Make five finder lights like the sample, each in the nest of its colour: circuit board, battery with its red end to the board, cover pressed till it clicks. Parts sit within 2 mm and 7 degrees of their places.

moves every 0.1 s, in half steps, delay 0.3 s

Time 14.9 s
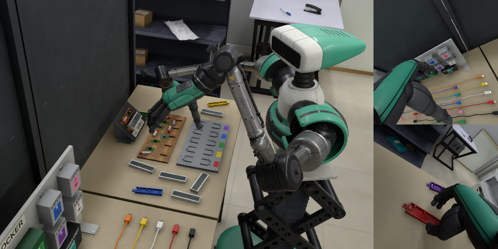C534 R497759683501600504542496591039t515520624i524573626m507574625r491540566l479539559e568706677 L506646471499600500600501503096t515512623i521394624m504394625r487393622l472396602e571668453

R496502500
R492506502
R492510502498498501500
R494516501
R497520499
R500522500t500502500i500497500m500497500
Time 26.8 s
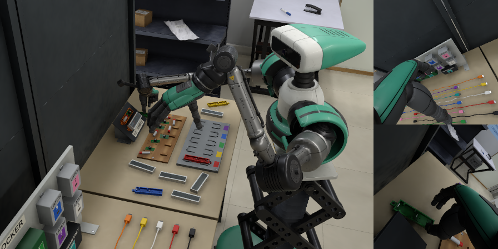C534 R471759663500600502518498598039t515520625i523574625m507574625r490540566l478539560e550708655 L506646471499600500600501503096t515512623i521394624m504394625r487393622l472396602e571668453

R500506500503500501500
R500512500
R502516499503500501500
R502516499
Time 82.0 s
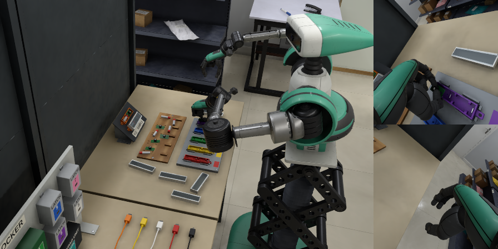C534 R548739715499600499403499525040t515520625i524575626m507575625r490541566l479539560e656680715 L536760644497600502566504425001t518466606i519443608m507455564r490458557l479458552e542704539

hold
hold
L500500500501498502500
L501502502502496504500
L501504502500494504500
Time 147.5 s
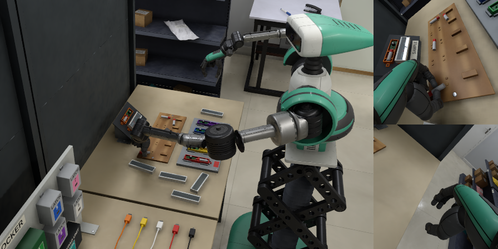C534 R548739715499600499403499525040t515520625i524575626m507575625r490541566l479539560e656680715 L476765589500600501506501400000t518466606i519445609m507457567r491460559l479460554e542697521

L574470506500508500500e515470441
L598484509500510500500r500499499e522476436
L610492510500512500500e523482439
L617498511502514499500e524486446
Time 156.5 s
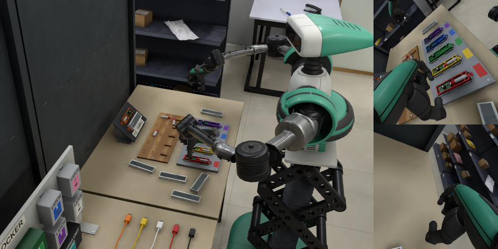C534 R524748688499600499442500581019t517524607i517571608m506543574r490541566l479539560e611703709 L519749571500600501485501401024t516481607i516426608m507456574r490460566l479461559e563685482

R426528414502564499500t499494499i500495499m500500499r500500499l500500499e386520369 L443474421499494498500
R431528420501558502500t500498499i500497500m500501500r500500501l500499500e405508366 L449476434500494500500
R440526429501550502500t500500499i500499500 L459480444
R455522444500540500500t500504499i500498499m500500499r500500499l500500499 L472484461498498501500
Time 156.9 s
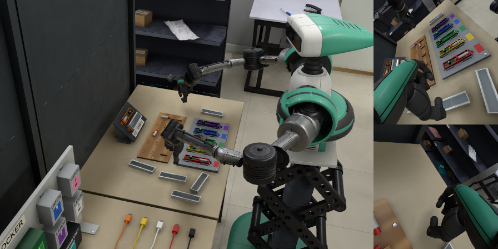C534 R511754673499600499478501598010t517530607i518566608m506543574r490541566l479539560e590708692 L508743556499600500489500401024t516481606i516426608m507456574r490460566l479461559e566684480

R465522457500530500500t500503500i500499500m500500501r500499500l500501500 L480490472
R479520475501520502500t500501500i500498499m500499500r500500499 L488494486
R490518489501510502500t501501501i500500501m500500501r500500501 L496498496500498500500
R497510499t500501500i500499500
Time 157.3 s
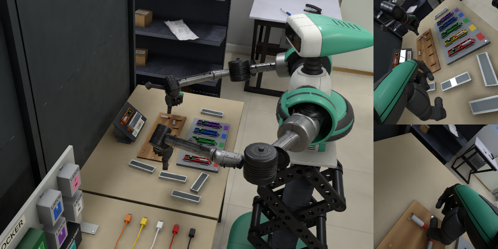C534 R497760657500600499517501598011t517528606i518564607m506544573r490540565l479539559e572708661 L498739543499600501492500400024t516481606i516426608m507456574r490460566l479461559e566683480

Rt501503499i501496499m500500498r500500499l501500498
R500500500t500501500i499500500m500500501r500500501l501500500 L503498501
Ri500501500m500500501r500500501
Rt500499501r500500501
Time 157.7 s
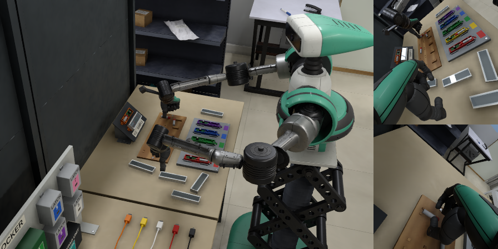C534 R495763655500600500524500597009t518530606i518564608m506543574r490540566l478540560e571707656 L497739542499600501493501400024t516481606i516426608m507456574r490460566l479461559e566683480

hold
R501504502499500498500
R501508502
R502512499499500498500
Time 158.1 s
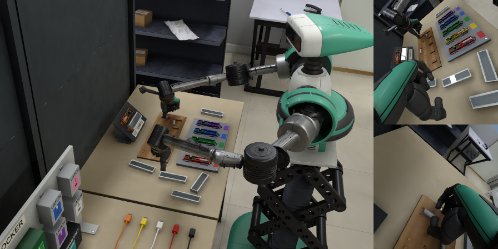C534 R495763655499600500524500597008t518531606i518563608m506543574r490540566l479539560e571707656 L497738542499600500493500400024t516481606i516426608m507456574r490460566l479461559e566683480

R502512499
R500512500
R500510500
R500506500
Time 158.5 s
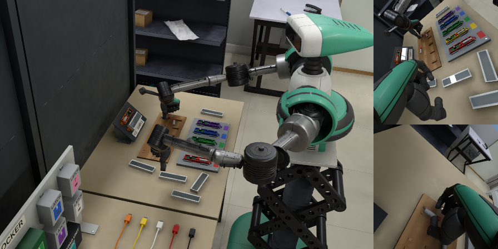C534 R496765655501600499524501597008t518530606i518563608m506543574r490540566l479539560e571707655 L497738542499600500493500400024t516481606i516426608m507456574r490460566l479461559e566683480

hold
hold
Rt500503500i500498500
Rt500505500i500495500
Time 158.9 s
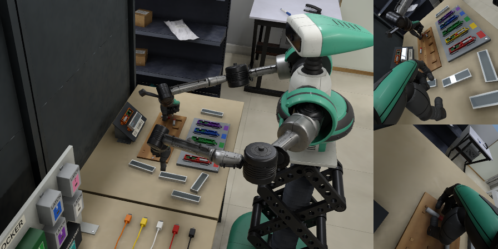C534 R495767655501600499524501597008t518530606i518563608m506543574r490540566l479539560e571708654 L497738542499600500493500400024t516481606i516426608m507456574r490460566l479461559e566683480

hold
Ri501495500
Rt500497500i501495500
Ri501495500
Ri500495500
Ri500495500
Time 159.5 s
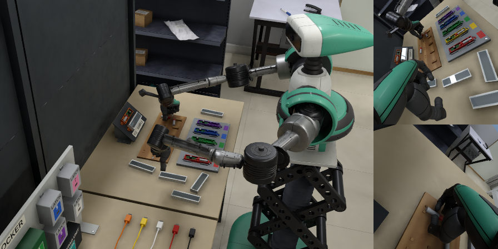C534 R495767655501600499524501597002t518534607i518559608m506543574r490540566l479540560e571708654 L497738542499600500493500400024t516481606i516426608m507456574r490460566l479461559e566683480

Rt500503499i500499499m500500499r500500499l500500499
Rt500505498i500498497m500500497r500500497l500500497
Rm500500497
Rt500504498i501496498m500500497r500500497
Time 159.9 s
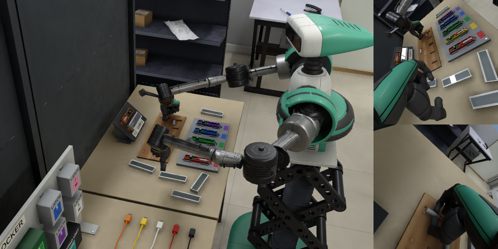C534 R495767655501600499524501597003t518531607i519554608m506543574r490540566l479539560e571708654 L497738542499600500493500400024t516481606i516426608m507456574r490460566l479461559e566683480

Rm500500497r500500497l500500498
Rm500500497l500500498
Rm500500497r500500497l500501498
Rm500500497r500500497l501501498
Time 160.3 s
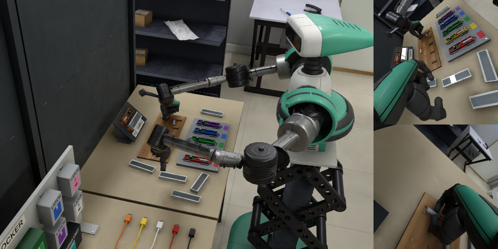C534 R495767655501600499524501597000t518534606i519555608m506543571r490540563l479540557e571708654 L497739542499600500493500400024t516481606i516426608m507456574r490460566l479461559e566683480

hold
Rm500501498r500501498l500501498
R500492500
R502484499
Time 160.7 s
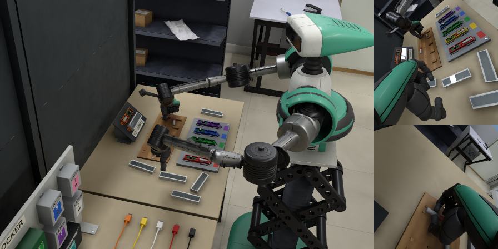C534 R495767655501600499524501597000t518534606i519555608m506543567r490540560l479540554e571708654 L497738542499600500493500400024t516481606i516426608m507456574r490460566l479461559e566683480

R504476496500490500500m500500499r499501499
R511472490500480500500
R517478485500468500500
R523486480500458500500
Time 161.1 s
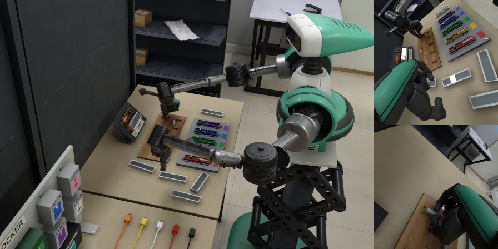C534 R496765655501600499523501597001t518534607i519555608m506544565r490541558l478541553e571708654 L497739542499600500493500400024t516481606i516426608m507456574r490460566l479461559e566683480

R528492475500448500500e527512567
R531496471500442500500
R531498469497440499500
R533498468497438499500
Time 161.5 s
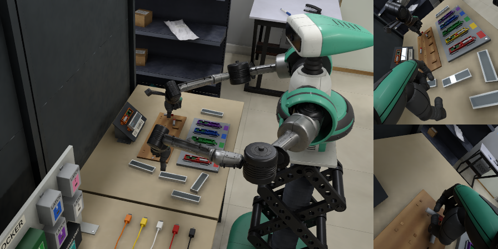C534 R499760651500600500499500600001t518534607i519555608m506544565r490541557l478542552e574710664 L497738542499600500493500400024t516481606i516426608m507456574r490460566l479461559e566683480

R531496469500438500500
R531498469500440500500
R531498469500440500500e530492548
R532498471498440501500e530488548
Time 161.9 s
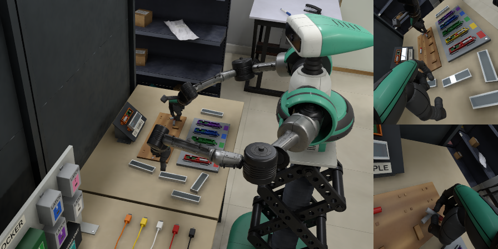C534 R505760645500600500457500590001t518534607i519555608m506544565r490541557l478542552e580712677 L497738542499600500493500400024t516481606i516426608m507456574r490460566l479461559e566683480

R531498471498440501500
R531500471497440499500
R530498470499438498500
R531496469500438500500
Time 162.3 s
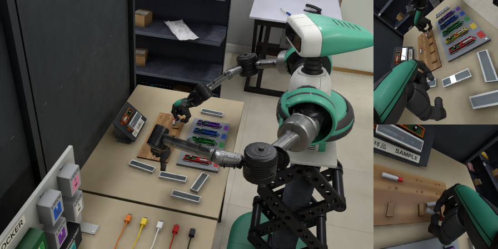C534 R511760639499600500423499564001t518534607i519555608m506544565r490541557l478542552e586711687 L497738542499600501493500400024t516481606i516426608m507456574r490460566l479461559e566683480

R531496469498440501500e529484532
R532498471498440501500e527482531
R531498471498440501500
R531500471499440498500
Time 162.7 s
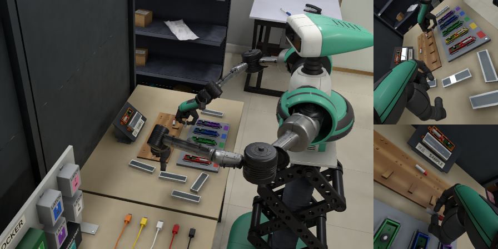C534 R517759632499600500403499525001t518534607i519555608m506544565r490541557l478542552e593710694 L497739542499600500493500400024t516481606i516426608m507456574r490460566l479461559e566683480

R530496470500440500500
R530496470500438500500
R531496471498438501500
R531498471497440499500
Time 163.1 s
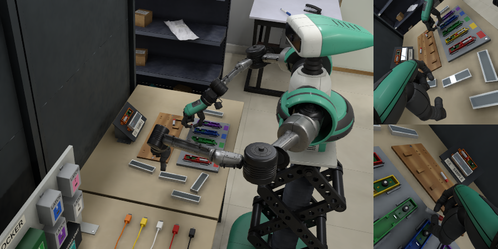C534 R524759626499600500401499483001t518534607i519555608m506544565r490541557l478542552e598707700 L497738542499600500493500400024t516481606i516426608m507456574r490460566l479461559e566683480

R531498471499440498500
R530498470500438500500e494482501
R530498470500438500500 L500500500
R530498470500440500500
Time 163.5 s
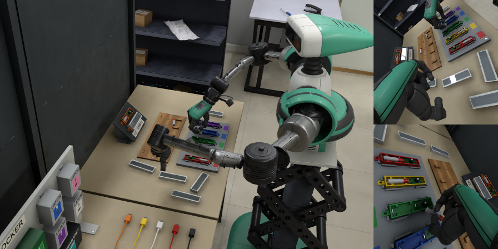C534 R530759620499600499418499443001t518534607i519555608m506544565r490541557l478542552e601704703 L497738542499600500493500400024t516481606i516426608m507456574r490460566l479461559e566683480

R527498473500444500500
R524500477498450501500
R520502481500460500500
R517506485500468500500
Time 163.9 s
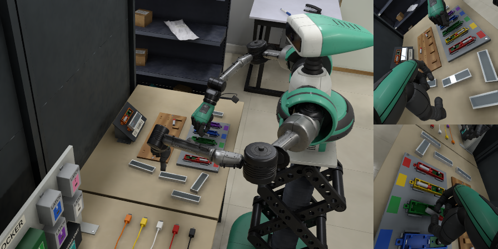C534 R536758613499600500453499412001t518534607i519555608m506544565r490541557l478542552e598702702 L497739542499600500493500400024t516481606i516426608m507456574r490460566l479461559e566683480

R509510491500480500500
R504514496499490498500
R504510498499496498500
hold
